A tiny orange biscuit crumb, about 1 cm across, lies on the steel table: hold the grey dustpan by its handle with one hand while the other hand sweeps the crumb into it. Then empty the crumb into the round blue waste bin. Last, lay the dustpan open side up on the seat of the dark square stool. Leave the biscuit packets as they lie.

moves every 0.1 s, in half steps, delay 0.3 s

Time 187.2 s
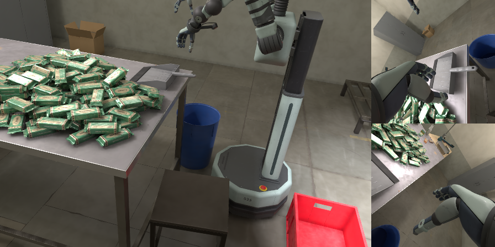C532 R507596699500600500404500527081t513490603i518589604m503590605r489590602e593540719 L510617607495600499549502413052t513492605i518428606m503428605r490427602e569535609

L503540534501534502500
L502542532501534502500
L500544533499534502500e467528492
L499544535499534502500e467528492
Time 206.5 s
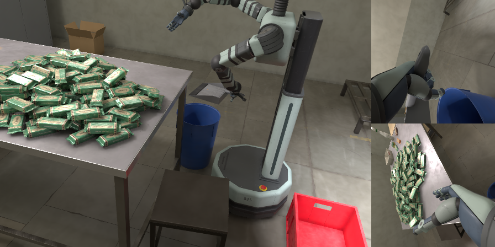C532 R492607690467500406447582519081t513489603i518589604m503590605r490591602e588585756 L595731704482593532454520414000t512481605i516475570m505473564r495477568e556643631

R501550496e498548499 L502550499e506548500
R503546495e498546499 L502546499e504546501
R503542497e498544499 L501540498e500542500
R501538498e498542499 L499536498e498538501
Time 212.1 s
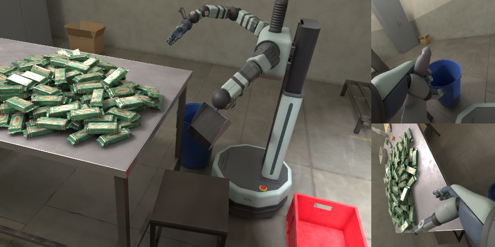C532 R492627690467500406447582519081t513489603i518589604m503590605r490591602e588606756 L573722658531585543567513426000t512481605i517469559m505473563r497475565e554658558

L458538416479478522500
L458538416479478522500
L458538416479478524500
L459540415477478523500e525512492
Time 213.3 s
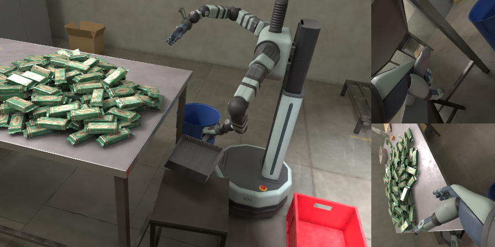C532 R492627690467500406447582519081t513489603i518589604m503590605r490591602e588606756 L544747602480598505589521459000t512481605i517469559m505472563r497474565e570659543

L472526414489478505500e505500497
L473526418489478505500r500499497e504504501
L478526429489482505500e503508503
L482526445491486504500e504512507
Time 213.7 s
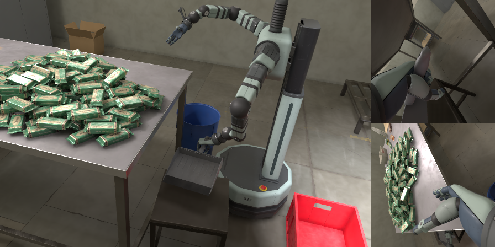C532 R492627690467500406447582519081t513489603i518589604m503590605r490591602e588606756 L537754583476597495594522472000t512481605i517469559m505472563r497474565e572658542

L488520468492492502500
L496512485494496502500
L500504494
hold
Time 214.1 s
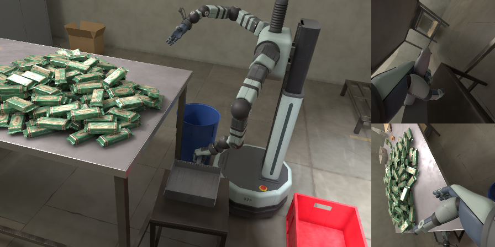C532 R492627690467500406447582519081t513489603i518589604m503590605r490591602e588606756 L531760567475596486596523484000t512481605i517469559m505472563r497473565e573660542

hold
hold
L501496502496500499500
L502500501498500501500
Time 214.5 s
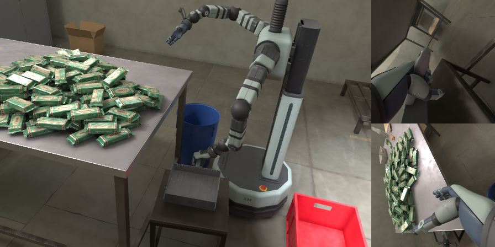C532 R492627690467500406447582519081t513489603i518589604m503590605r490591602e588606756 L530762565475595485596523486000t512481605i517469559m505472563r497473565e573661543

L505508503501500502500
L507518504505500503500
L507526504507498502500
L509530504507498502500
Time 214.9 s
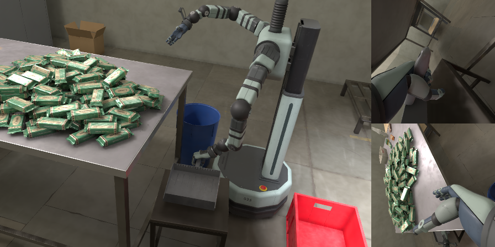C532 R492627690467500406447582519081t513489603i518589604m503590605r490591602e588606756 L530763565475595485596523486000t512481605i517469559m505472563r497473565e573661543

L507526502
L504518501501500502500
L502510501
L500504500
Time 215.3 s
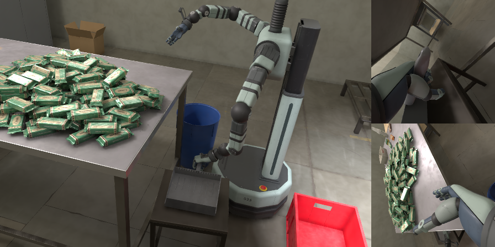C532 R492627690467500406447582519081t513489603i518589604m503590605r490591602e588606756 L532769566473596490596525488000t512481605i517469559m505472563r497473565e575666547

hold
hold
hold
hold
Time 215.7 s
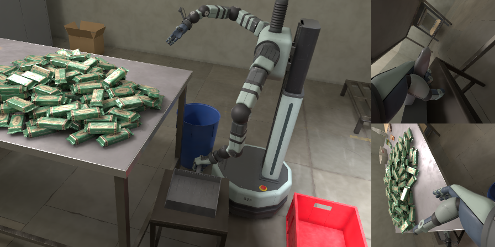C532 R492627690467500406447582519081t513489603i518589604m503590605r490591602e588606756 L532771566473596491596526488000t512481605i517469559m505472563r497473565e576669549

hold
hold
L501496502
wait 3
Lt498511502i500501505m500498509r498496510
Lt498505502m500496510r497496510
Lt499500502i501497509m500496511r496495510
Lt501498500i501496509m499494510r496494510
Lt502500499i501496509m499494510r497493509
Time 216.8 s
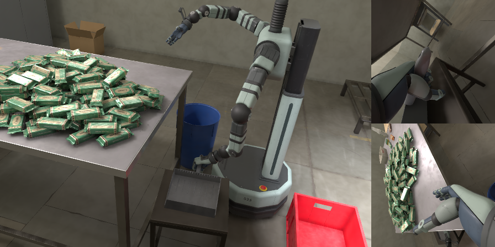C532 R492627690467500406447582519081t513489603i518589604m503590605r490591602e588606756 L532771566473596491596526488004t511487606i517470561m505472567r496472569e575669549

Lt502509498i500495509m499493510r498492509
L502500501502500499500t499508500i500494509m500492510r498490508
Li500493508m500491509r497490508
L502498499t498502500i500492508m500490508r496489507
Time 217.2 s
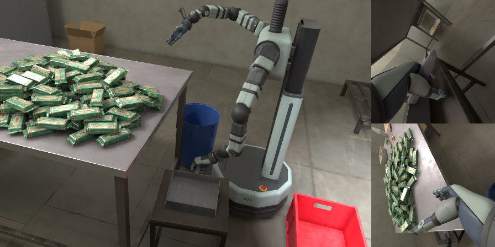C532 R492627690467500406447582519081t513489603i518589604m503590605r490591602e588606756 L532771566473596490596526488009t512487607i518466573m504465580r491464582e575669549

Li500491508m499489508r494489506
Li500490507m499488507r493489505
Li500489506m499487506r494488504
Li500489505m500486505r497486503
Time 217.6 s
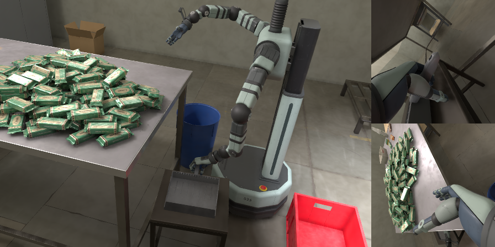C532 R492627690467500406447582519081t513489603i518589604m503590605r490591602e588606756 L532771566473596491596526488026t510494607i518457583m504454592r488452592e576669549

Li500488504m500486504r499487503
Lt496505499i500495504m500487503r503489502
Lt494508498i500500503m500490503r505492502
Lt494510498i500503503m500492503r505494502
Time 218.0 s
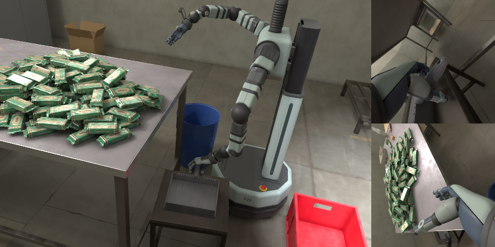C532 R492627690467500406447582519081t513489603i518589604m503590605r490591602e588606756 L532771566473596491596526488040t510494606i518444591m503438600r481436598e575669549

L502490501t495508498i500501503m500494502r505495502
L502480501i500499503m500494502r504495502
L504464501t498503499i500497503m500495501r503495501
L507450502i500497503r501496501
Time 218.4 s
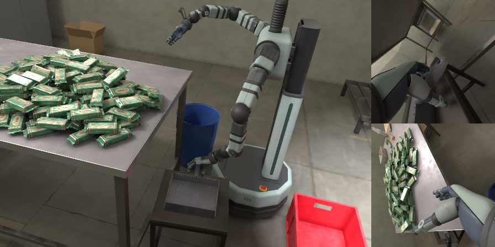C532 R492627690467500406447582519081t513489603i518589604m503590605r490591602e588606756 L532771566473596491596526488056t504502604i518442596m503425604r486425600e575669549

L512440505i500496502
L512436507i500496502e501456465
L518432512i500496502e506460467
L523430519i500497502e505462472
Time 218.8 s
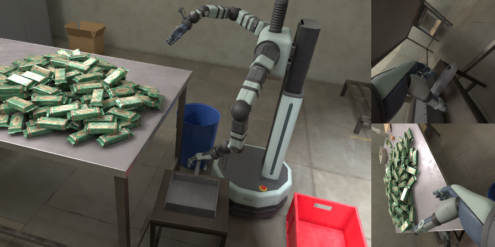C532 R492627690467500406447582519081t513489603i518589604m503590605r490591602e588606756 L533762567473596491596526488065t502506603i518438600m503419605r489420602e574664545

L527432526i500496502e507468478
L528436528i500496502
L522452521i500496502
L514470513i500496501
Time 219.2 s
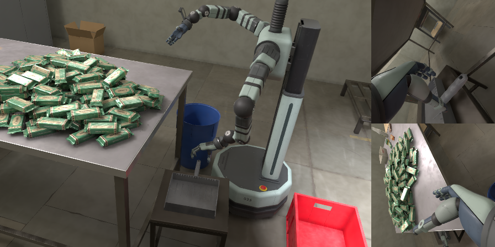C532 R492627690467500406447582519081t513489603i518589604m503590605r490591602e588606756 L537748570473596491596526488067t502507603i518434602m503419605r489419602e575655538

L508484506i500495501
Li500495501
Li500495501
Li500495500
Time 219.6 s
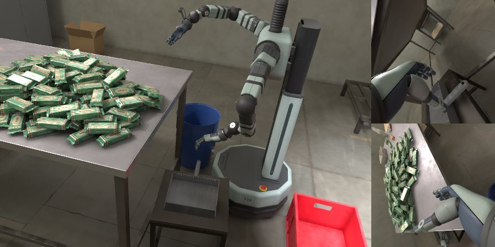C532 R492627690467500406447582519081t513489603i518589604m503590605r490591602e588606756 L541739574473596491596526488070t502507603i518428604m503419605r489419602e576651535

Li500496500
Li500497500
hold
hold
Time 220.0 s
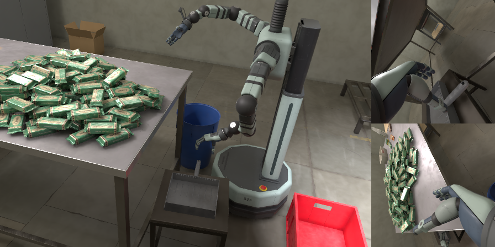C532 R492627690467500406447582519081t513489603i518589604m503590605r490591602e588606756 L541739574473596491596526488073t502507603i518422605m503419605r489419602e576651535

hold
hold
hold
hold
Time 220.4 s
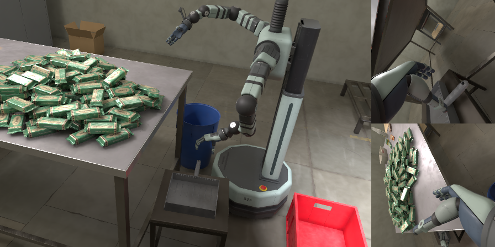C532 R492627690467500406447582519081t513489603i518589604m503590605r490591602e588606756 L541739574473596491596526488075t502507603i518419605m503419605r489419602e576651535

done
